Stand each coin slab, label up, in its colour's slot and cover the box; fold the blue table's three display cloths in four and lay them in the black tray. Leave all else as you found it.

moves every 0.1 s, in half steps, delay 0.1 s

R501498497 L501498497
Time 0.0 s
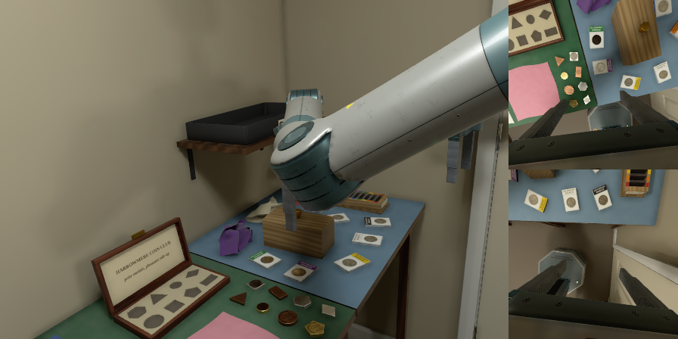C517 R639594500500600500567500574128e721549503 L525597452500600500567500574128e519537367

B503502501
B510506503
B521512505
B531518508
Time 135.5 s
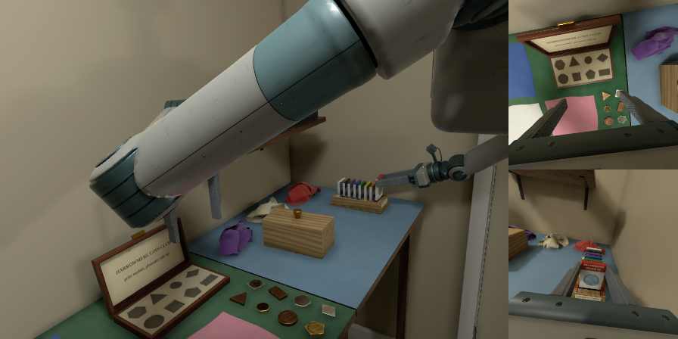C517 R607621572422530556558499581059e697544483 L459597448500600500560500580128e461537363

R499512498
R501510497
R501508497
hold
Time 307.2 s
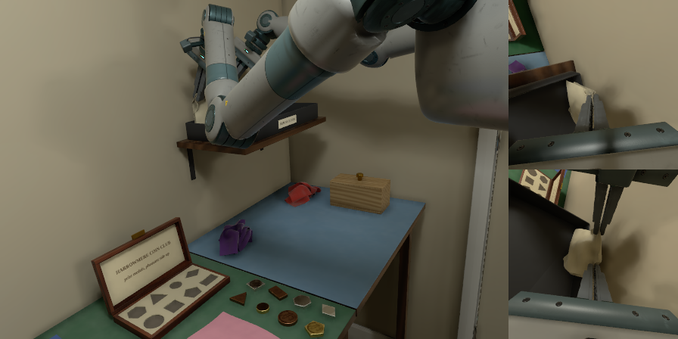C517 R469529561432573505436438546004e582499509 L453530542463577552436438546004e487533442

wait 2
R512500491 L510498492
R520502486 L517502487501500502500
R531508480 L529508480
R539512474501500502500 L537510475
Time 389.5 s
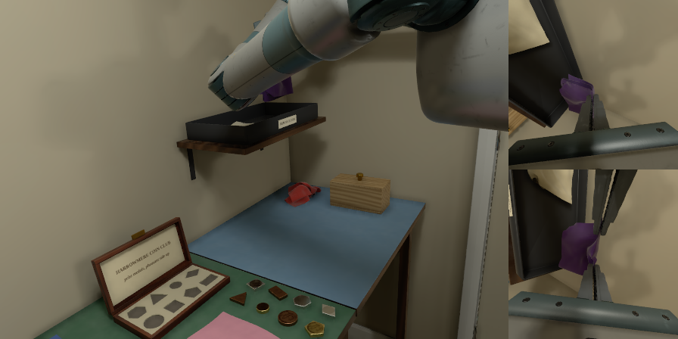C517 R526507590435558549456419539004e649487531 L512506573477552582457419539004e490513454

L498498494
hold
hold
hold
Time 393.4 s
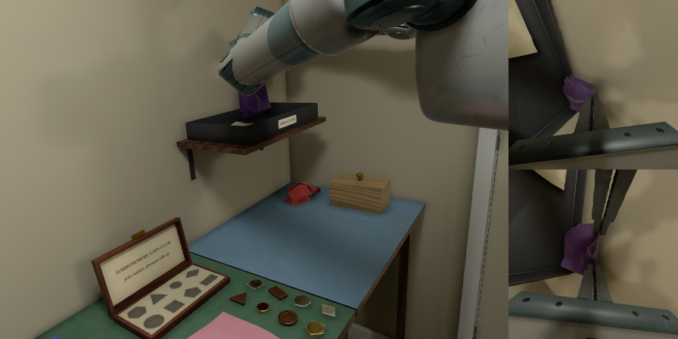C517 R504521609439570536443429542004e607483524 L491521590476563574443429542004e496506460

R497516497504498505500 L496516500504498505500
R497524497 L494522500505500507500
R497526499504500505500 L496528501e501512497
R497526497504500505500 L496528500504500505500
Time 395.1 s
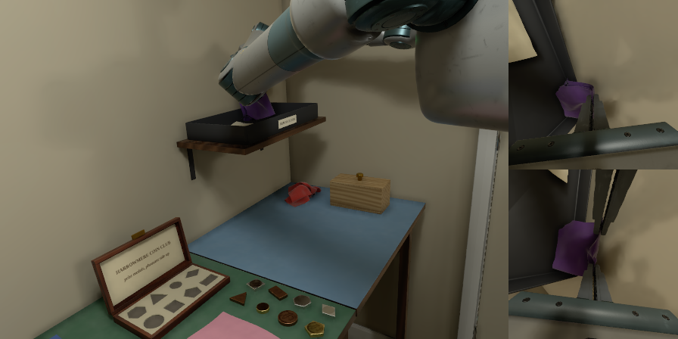C517 R503529610436567538446426539004e607490524 L489529591472559576446425539004e495511458

R512482487 L511484489499500498500
R521474481499500498500 L518474485
R527466475e531484514 L524468480497500499500
R532466473497500497500 L529466476497500497500
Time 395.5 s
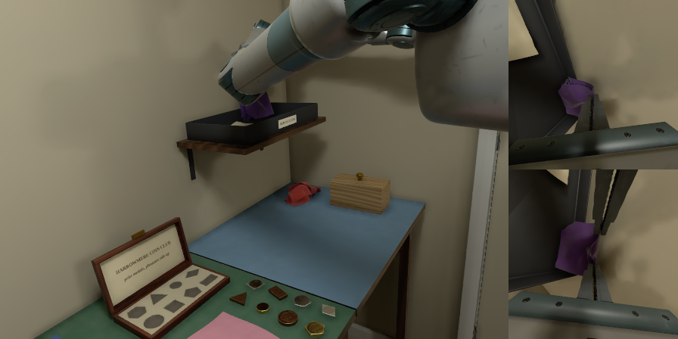C517 R504528609436567538446426539004e611490525 L491527590473560576445426539004e495511458

R536468471496500495500 L532470473
R537478469496498495500 L536478471496500495500
R535486469495498493500 L534486472496500495500
R531496475 L529494476495500493500
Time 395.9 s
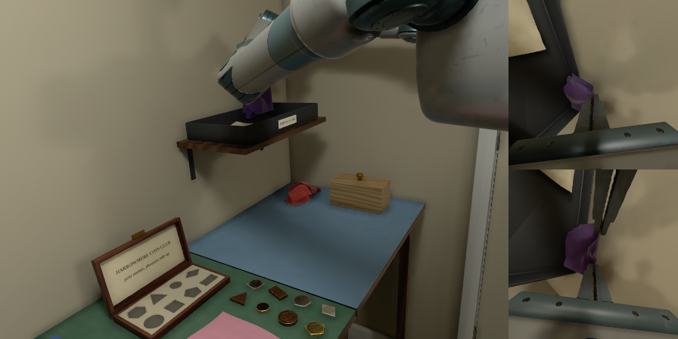C517 R510523605438569537444428541004e619487528 L496522586474561574444427540004e495511458

R521502481496500495500 L521502481
R505510492 L503510492e500498500
R487512501500500500500 L489512504
R475512512 L473510513503500501500
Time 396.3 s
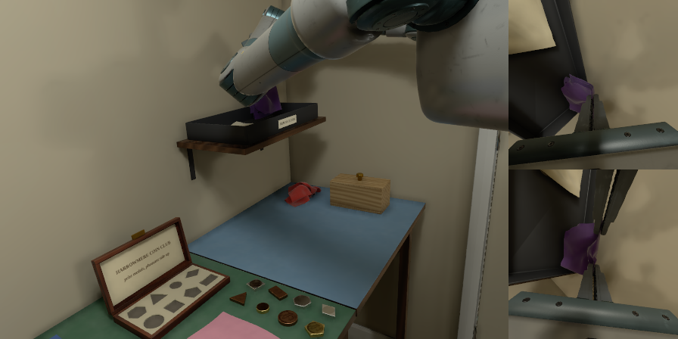C517 R514523602439571535442430542004e624487529 L500522584476564573442430542004e495512458

R464508518503500503500 L464508518503500503500
R462504523504500505500 L459504522504500505500
R459500522 L460500524504500505500
R467498519504500505500 L467498519
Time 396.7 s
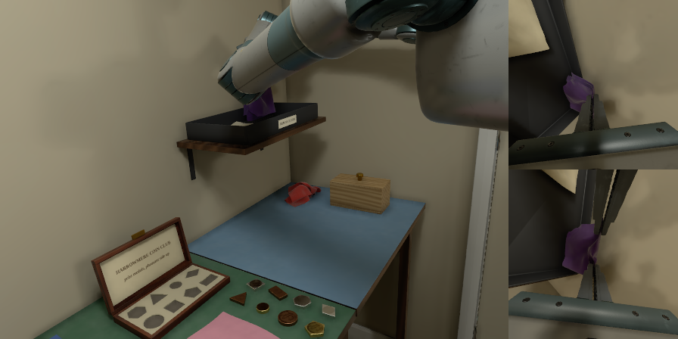C517 R508525606438570535443429541004e616487527 L495524587475562574443429541004e495510458

R475496512 L475498514503500503500
R487496505 L485496506
R496496500503502501500
hold
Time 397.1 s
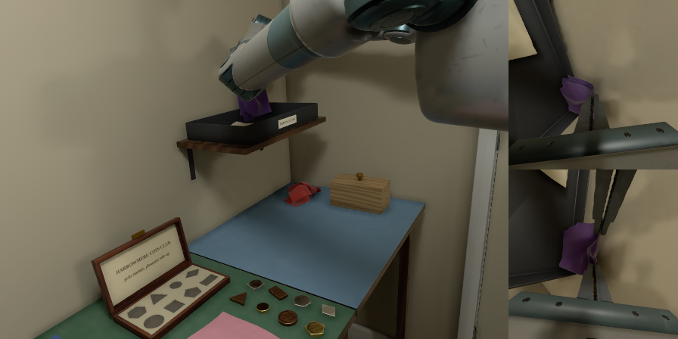C517 R503525609437568536444427540004e607486524 L490525591474561575445427540004e496509459

hold
hold
hold
hold
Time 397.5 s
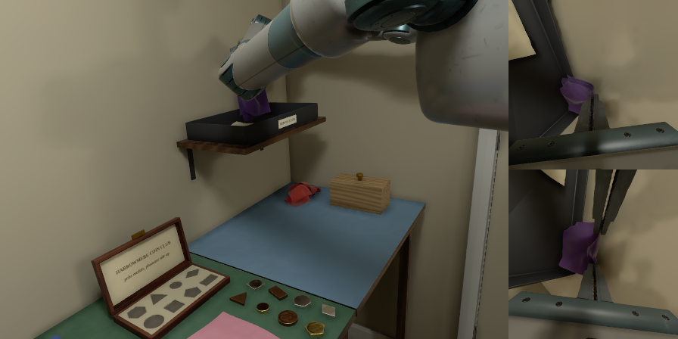C517 R503525610437568537445427540004e607486524 L490525591473561575445427540004e496509459

hold
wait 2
R503498492 L500498496
R503504492 L500506496
R505514490 L504514494
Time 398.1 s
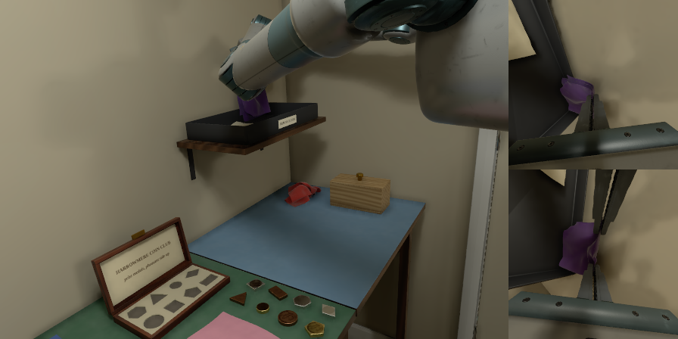C517 R503525610437568537445427540004e607487524 L490525591473561575445427540004e496509459

R511524485 L511524489
R521528481499500498500 L520528484499500498500
R533528474498500494500 L529528476496500495500
R540524470495498491500 L536526471495500493500e502518495
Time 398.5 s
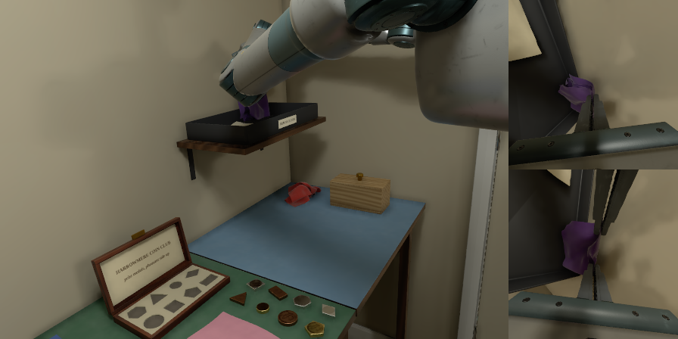C517 R505530608437568537445427540004e610490525 L492529590474561575444427540004e496512458

R544524464495498491500 L541522467495500491500e500514496
R544522464493498492500 L543524466495500491500
R544522464493500492500e538502511 L541524467495500491500
R543522466492500490500e533500507 L541524467495500491500
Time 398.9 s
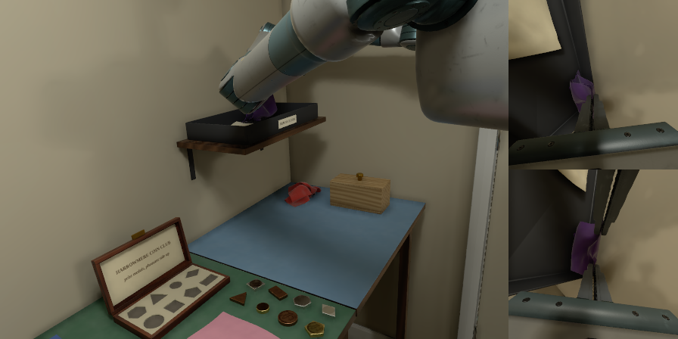C517 R512534603440572535441431542004e620492527 L499534585477565573441431542004e495516456

R543526466494500490500 L539526468492500490500
R541528467494500490500 L539528468492500490500
R539530468494498490500 L540528470494500490500
R539530468492498490500 L540532470494500490500
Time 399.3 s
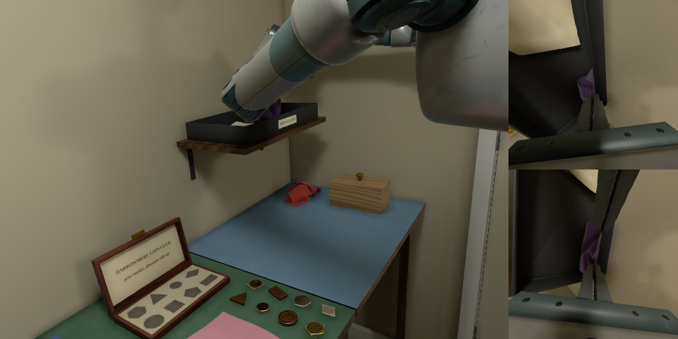C517 R519539598444577532438436545004e628493529 L505538580480569570437436545004e496520455

R537532469492500490500 L538534470494500490500
R537536469492500490500 L536534471492500490500
R536538471493500488500 L536536471491502488500
R534538472493500488500 L534538472491502488500e509516495
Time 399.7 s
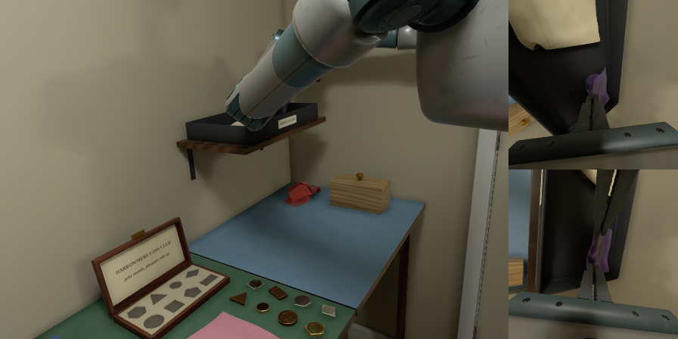C517 R526545593449581528434442548004e633495530 L512545575484573567434442547004e498525454

R532538473491500487500 L532538473491500487500
R532538473490500485500 L530538473491500487500
R527532477490500485500 L527532477491500487500
R523524481491500488500 L521526481491500488500
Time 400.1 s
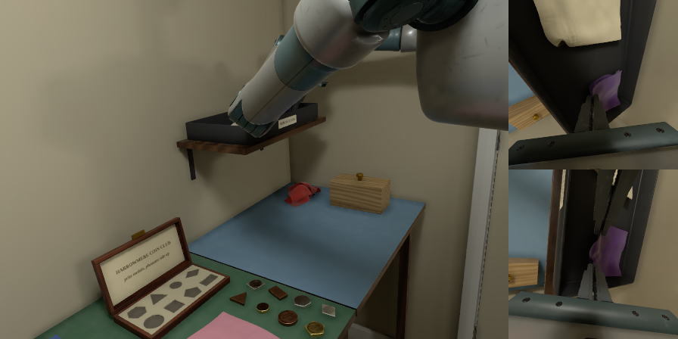C517 R531552589455586524430450551004e635496530 L517551571490577563430450551004e499528452

R512514487495500491500 L514514486
L505506492
hold
hold
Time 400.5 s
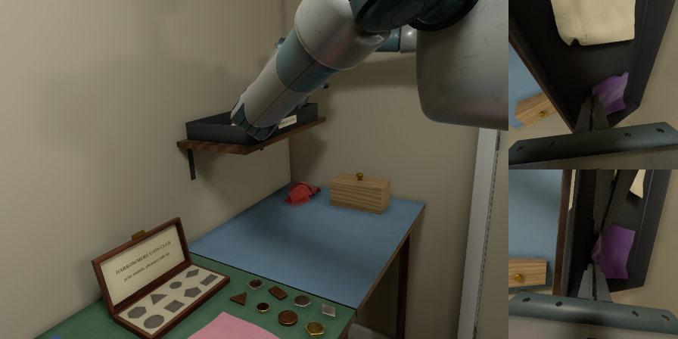C517 R534555588459589521428455552004e635496530 L520554569493579560428454552004e500530452

hold
hold
hold
R497498499
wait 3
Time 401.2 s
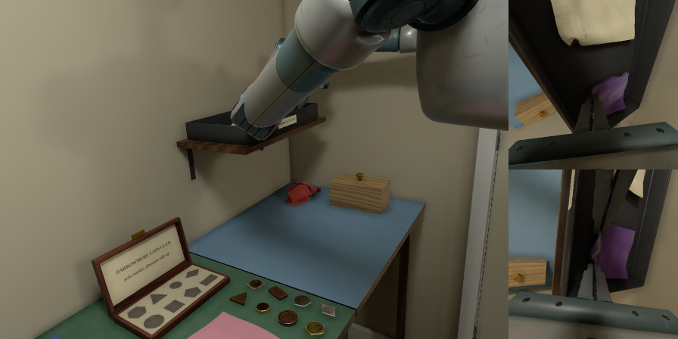C517 R533555588459589521428455552004e634496529 L520554569493580560428454552004e500530452

hold
R499496496500500500510 L499494496502500499510
R499494496500500500518 L499494498502500499518
hold
L499496496500500500500
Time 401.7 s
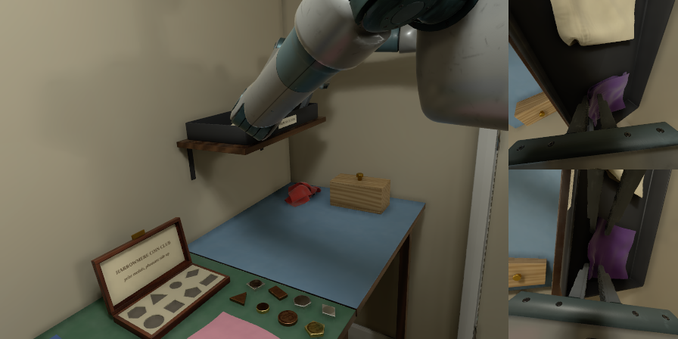C517 R533555588459589521428455552022e634496529 L520554569493579561428454552022e500530452

L499496496
R500494496501500502500 L499494496
R502488495503500503500 L502488493501500502500
R506478493505500507503 L505478490504500505500
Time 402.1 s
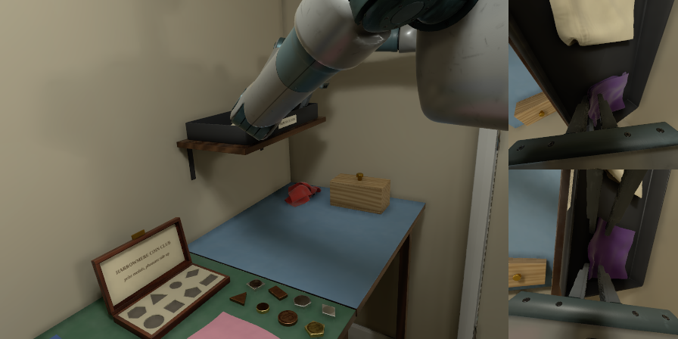C517 R533554588459589521428455552022e634496530 L520554569493579561428454552022e500530452

R512464493508500510500 L508466486508500510500
R516452492509500513500 L509456484509500513500e515512501
R518446491510500515500 L512448480510500515500e526520501
R520444490511500517500 L514444480513500517500e532524500
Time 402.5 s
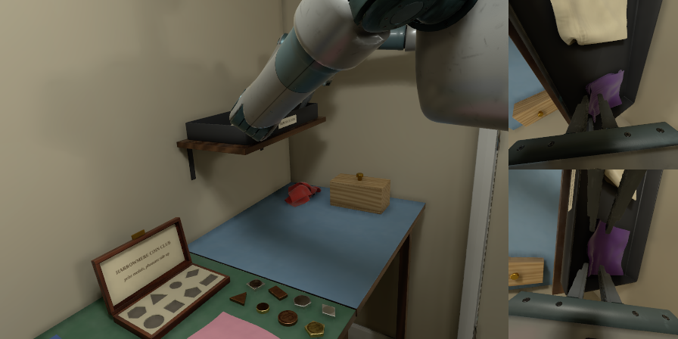C517 R535550587455586524430449550025e640496530 L520549568490577563430449550022e500531451

R521444492514500520500 L511444479514500520500e523520498
R521444492515500522500 L511444479515500522500e523520498
R521446492515498522500 L510444477516500524500e525522497
R521446492515498522500 L510448477515498522500
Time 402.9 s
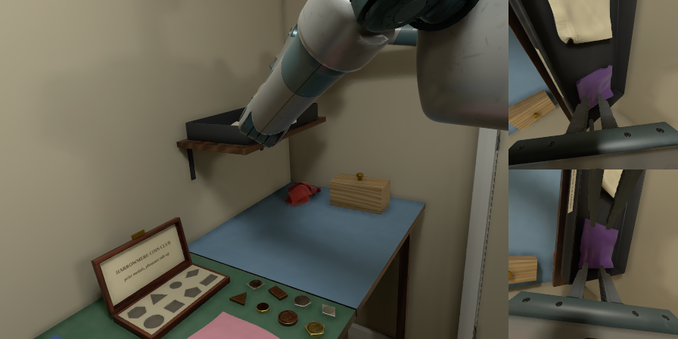C517 R538541587446578531437438546025e652495530 L523540565482570569437438546022e504535451

R518452491514500520500 L507454480514498520500
R514462492510500515500 L506464483512500515500
R506476493506500510500 L502478489
hold
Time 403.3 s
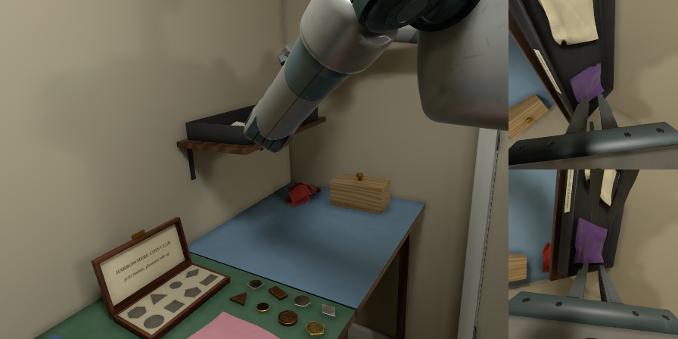C517 R542533586437568537445427540025e662497529 L525532562474561575445427540022e507538450

L497496497501500502500
hold
hold
L500496496
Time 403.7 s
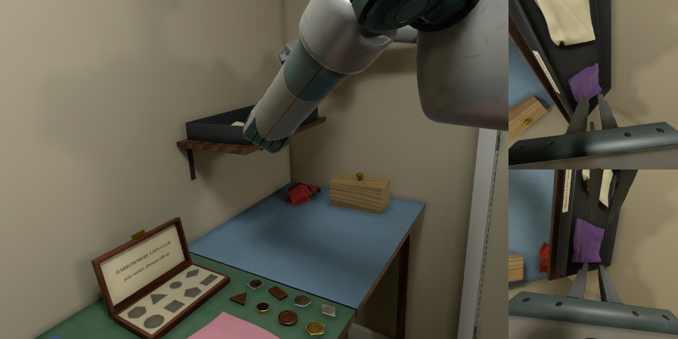C517 R542531586436567538446425539025e664497528 L524531562473560576446426539022e506538450

hold
hold
L499496496
hold
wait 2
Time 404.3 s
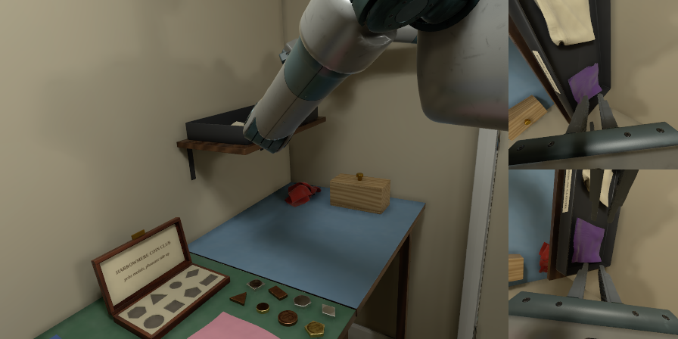C517 R542531586436567538446426539025e664497528 L525531562473560576446426539022e506538450

R503496492500502500500 L503496490498502505500
R509496490496506501500 L506496483495508510500
R517496483495510504500 L511496474492514518500
R522496479494512507500e522502496 L515498466487518522503
R522496474492514507500 L518498463487520527500
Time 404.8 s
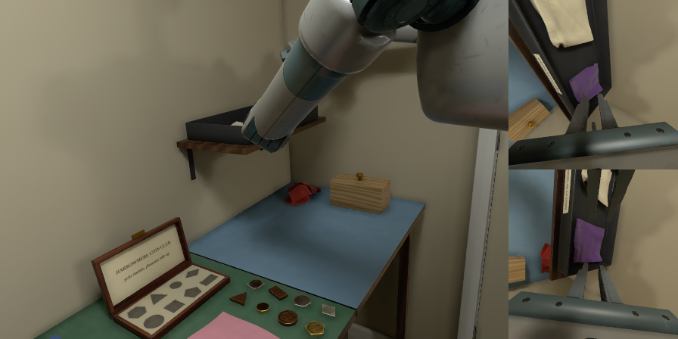C517 R543531585436567538448426542025e665497528 L526531560473560575452424543022e505537450

R525494475490516508500 L518496463485522527500
R524496474490516508500 L518496463485524527500e475480501
R525496475490514508503 L515496462485524527500e475478501
R525498475492514507500 L517498461485522527500e477480500
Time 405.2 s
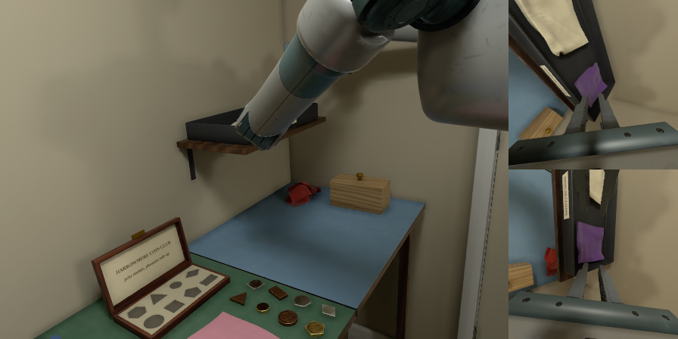C517 R547531581436565541456426550025e671498527 L529530554472561574470421554025e502535450

R522498474492514507500 L515500462485522527500e479480502
R522502474490516508500 L515500462485522527500
R522504474490516508500 L513504463485522527500
R520506473490516508500 L515504462486524529500
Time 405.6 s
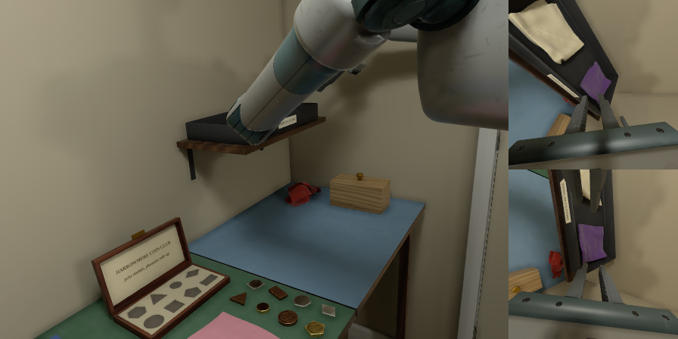C517 R552531577437564543464426557028e675499525 L531531548472563572491423564025e498532449

R518506474488518509500 L512508459487526528500
R516510475487520509500 L512512454489528528500
R513512473485522512503 L513516450491530527503e462496480
R511514474485522512500 L513520450493530526500e458498475
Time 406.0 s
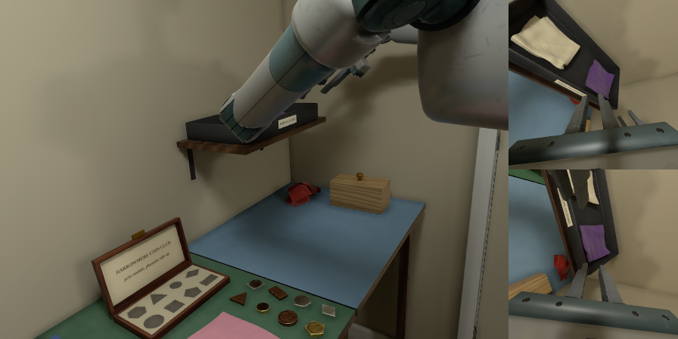C517 R555533573438564545475429566028e679502524 L534532542472563572515429569025e494530448

R511516474483524513500 L510524449493532526500
R511518474483524513500 L508526450493532526500
R512522476483524513500 L508526450494532528500
R510520475483524513500 L508528450494532528500
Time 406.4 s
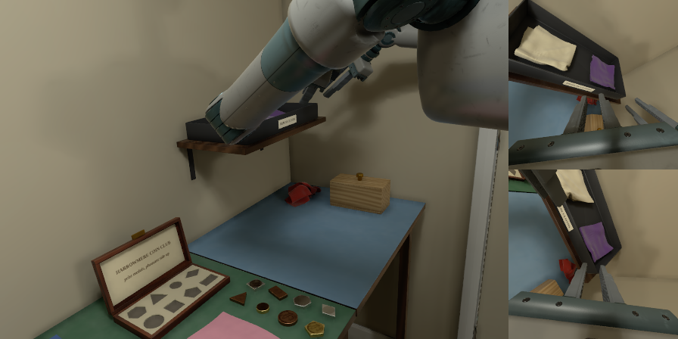C517 R557536569440564548490434575031e680506522 L536536533475562575538436566028e487530444

R510522475483524513503 L508528450494532528500
R509524473485524512500 L508528450493532526500
R509524473485524512500 L508528450493532526500e459490471
R509524473483524513500 L508528450493532526500e460486473
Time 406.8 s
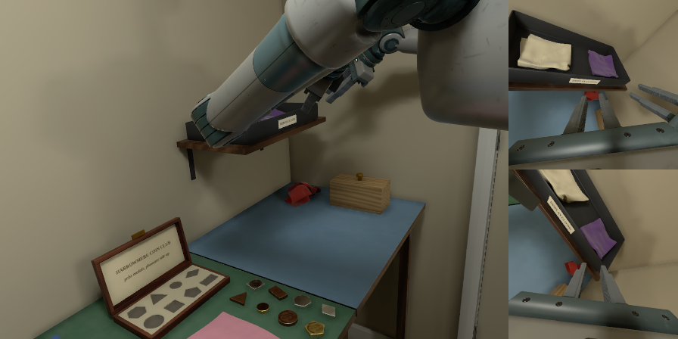C517 R559540566442564550506442581034e681510520 L537541525479560577561446558028e480531439

R510522475483524513500 L508528450495530526500e462486474
R508518477487520511500 L507524457495526521500e470490477
R506514483490516508500 L506518466496520517500
L502510478495512510500
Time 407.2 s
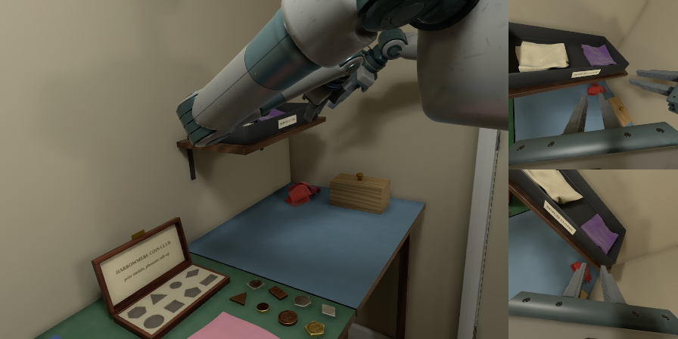C517 R561544562444564552522450584034e682515519 L539546517484560579577458547028e474529434

L502504489498506505500
hold
R499498496
hold
